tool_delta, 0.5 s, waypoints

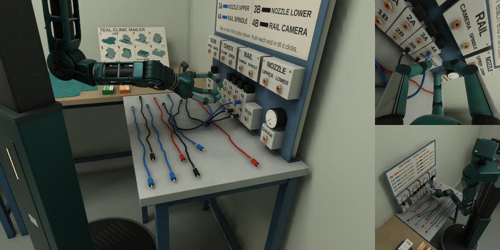R 108 290 824, 97 23 12, 21 -45 -87, 28, tips 0 -22 153, 19 11 153, -19 11 153. Base. Camera 444, 1 46 89, 100 -2 0

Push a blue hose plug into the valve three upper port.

R495552447477470518499t500500500i501500500m500499500 B500500500
